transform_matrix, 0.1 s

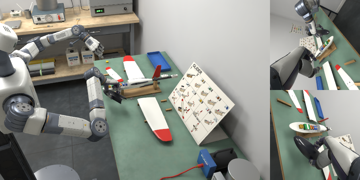R 558 12 115, 16 -30 -94, 89 46 1, 43, tips 16 19 124, 24 78 125, 7 76 125, -10 43 56, -22 42 51. L 579 300 238, 58 -4 -81, -4 100 -7, 13, tips 15 -28 124, 15 -67 125, 6 -44 74, -10 -40 66, -21 -39 60. Base. Camera 228 -1019 1000, 33 71 -62, 91 -42 -1
right matrix: -0.430 0.888 0.162 0.558 0.835 0.459 -0.302 0.012 -0.343 0.006 -0.939 0.115; gripper: 0.043; thumb: 0.016 0.019 0.124; index: 0.024 0.078 0.125; middle: 0.007 0.076 0.125; ring: -0.010 0.043 0.056; little: -0.022 0.042 0.051
left matrix: -0.813 -0.035 0.581 0.579 -0.071 0.997 -0.038 0.300 -0.578 -0.072 -0.813 0.238; gripper: 0.013; thumb: 0.015 -0.028 0.124; index: 0.015 -0.067 0.125; middle: 0.006 -0.044 0.074; ring: -0.010 -0.040 0.066; little: -0.021 -0.039 0.060
base: 0.000 0.000 0.000

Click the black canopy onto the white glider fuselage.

right matrix: -0.567 0.795 0.215 0.566 0.751 0.607 -0.261 0.029 -0.338 0.013 -0.941 0.130; gripper: 0.029; thumb: 0.016 0.034 0.121; index: 0.023 0.072 0.124; middle: 0.006 0.065 0.122; little: -0.021 0.041 0.052
left matrix: -0.813 -0.036 0.581 0.579 -0.070 0.997 -0.037 0.300 -0.578 -0.071 -0.813 0.238; thumb: 0.015 -0.027 0.124; index: 0.015 -0.066 0.125; middle: 0.006 -0.043 0.074
